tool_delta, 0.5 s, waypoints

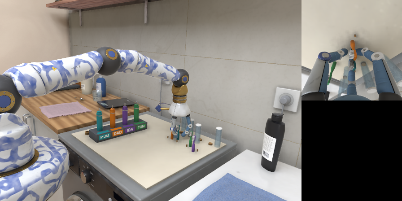R 135 403 940, 3 100 3, 58 -4 81, 24, tips 0 -20 147, 17 10 147, -18 10 147. Base. Camera 441, 1 26 97, 100 -3 0

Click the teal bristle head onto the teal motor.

R500500500500500500476t500509500i491495500m509495500 B500500500
